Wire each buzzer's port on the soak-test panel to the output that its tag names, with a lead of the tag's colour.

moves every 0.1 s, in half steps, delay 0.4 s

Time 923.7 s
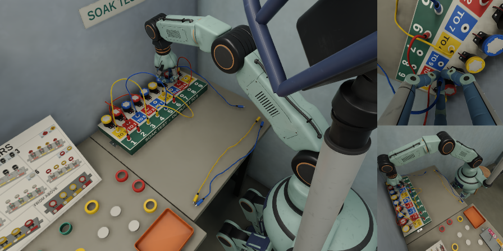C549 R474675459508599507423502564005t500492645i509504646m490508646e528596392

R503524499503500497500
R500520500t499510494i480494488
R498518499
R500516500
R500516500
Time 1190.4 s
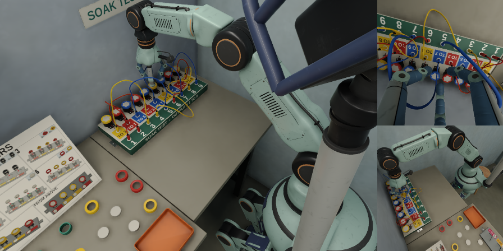C549 R460655437500600500417500444036t500473647i521512646m477513647e527585381

R503488499
R501488498
R501490498
R500490500
R500488500
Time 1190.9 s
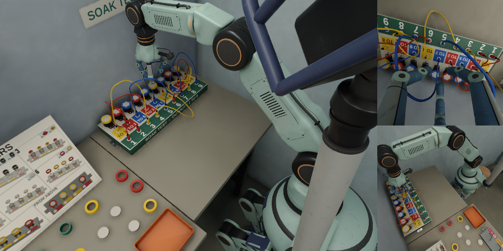C549 R461652437500600500417500444036t500473647i521512646m477513647e528585381

R500488500
R501490498
R503490499
R502488501
R500488500
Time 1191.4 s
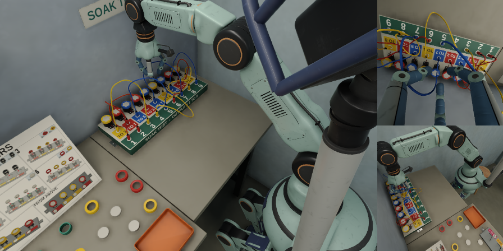C549 R461649437500600500417500444036t500473647i521512646m477513647e528584381

R500490500
R501490498
R501488498
R500488500
R500488500
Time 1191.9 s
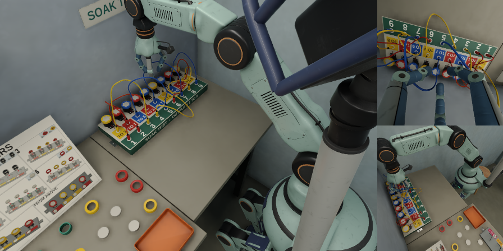C549 R461646436500600500417500444036t500473647i521512646m477513647e528584381

R502488501
R503488499
R501490498
R500490500
R500490500
